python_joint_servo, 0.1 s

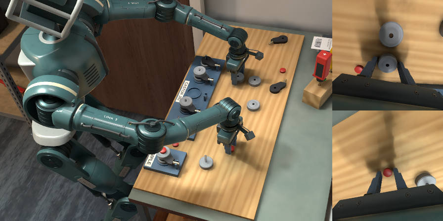R joints 78 15 -100 55 -93 73 -112, 575 -116 29, 1 -1 -100, -43 -90 0, 32. L joints 74 23 -90 46 83 -76 -2, 605 236 27, 0 1 -100, -44 -90 -1, 58. Torso joints 367. Base. Camera 598 -1096 1390, -15 64 -75, 99 9 -12
right.servo_j([1.360, 0.263, -1.737, 0.969, -1.626, 1.275, -1.963])
right.gripper.move(0.032)
left.servo_j([1.295, 0.401, -1.570, 0.799, 1.450, -1.326, -0.037])
left.gripper.move(0.058)
torso.move(0.367)
base.move(0.000, 0.000, 0.000)

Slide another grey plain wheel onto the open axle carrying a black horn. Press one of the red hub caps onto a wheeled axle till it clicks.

right.servo_j([1.359, 0.264, -1.737, 0.969, -1.626, 1.273, -1.963])
right.gripper.move(0.000)
left.servo_j([1.295, 0.400, -1.569, 0.798, 1.450, -1.325, -0.038])
left.gripper.move(0.023)
